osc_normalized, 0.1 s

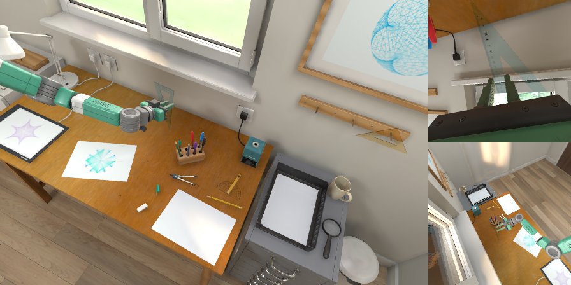R 396 452 1012, 19 93 -32, -98 16 -9, 22. Base. Camera 861 -249 1826, -19 58 -79, 91 41 8

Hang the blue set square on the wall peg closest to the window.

[0.092, 0.060, 0.095, 0.116, -0.085, 0.039, 0.66, 0.000, 0.000, 0.000]
